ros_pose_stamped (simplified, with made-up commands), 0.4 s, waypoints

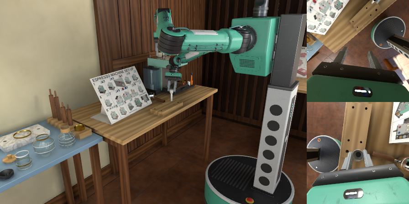R 548 149 113, -14 41 -90, 95 31 -1, 32. L 453 362 405, 1 0 -100, -76 -65 -1, 64. Base. Camera -387 1460 628, 60 -72 -35, -77 -64 -2
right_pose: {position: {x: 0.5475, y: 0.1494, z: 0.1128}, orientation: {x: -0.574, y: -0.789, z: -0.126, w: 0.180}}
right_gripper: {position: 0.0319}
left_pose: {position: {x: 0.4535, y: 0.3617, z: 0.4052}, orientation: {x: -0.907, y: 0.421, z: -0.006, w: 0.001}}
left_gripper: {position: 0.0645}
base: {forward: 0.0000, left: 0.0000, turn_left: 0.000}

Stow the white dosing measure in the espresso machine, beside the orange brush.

right_pose: {position: {x: 0.5471, y: 0.1487, z: 0.1385}, orientation: {x: -0.574, y: -0.789, z: -0.126, w: 0.180}}
right_gripper: {position: 0.0219}
left_pose: {position: {x: 0.4536, y: 0.3612, z: 0.4054}, orientation: {x: -0.907, y: 0.421, z: -0.006, w: 0.001}}
base: {forward: -0.0005, left: -0.0004, turn_left: 0.000}
